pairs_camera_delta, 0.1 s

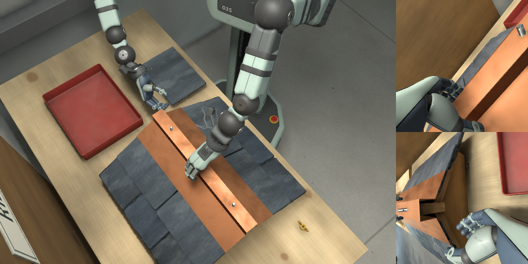R -113 -104 1288, 87 40 -28, -17 79 58, 36, tips 13 15 105, 18 63 106, 3 64 105, -10 64 102. L 5 100 1144, 1 46 89, 80 -54 27, 58, tips 13 -4 105, 18 -74 105, 3 -75 106, -11 -75 102. Base. Camera 2037, -1 -46 -89

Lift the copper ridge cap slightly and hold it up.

R: position x=+0 y=+1 z=+0 rotation rx=+0.0 ry=-0.1 rz=+0.0 grip=+1 thumb thumb_x=-1 thumb_y=+0 thumb_z=+0 index index_x=+0 index_y=+0 index_z=+0 middle middle_x=+0 middle_y=+1 middle_z=+0 ring ring_x=+0 ring_y=+0 ring_z=+0 | L: position x=+0 y=+1 z=+0 grip=+1 thumb thumb_x=+0 thumb_y=+0 thumb_z=+0 index index_x=+0 index_y=+0 index_z=+0 middle middle_x=+0 middle_y=+0 middle_z=+0 ring ring_x=+0 ring_y=+0 ring_z=+0 | base forward=+0 left=+0 turn_left=+0.0
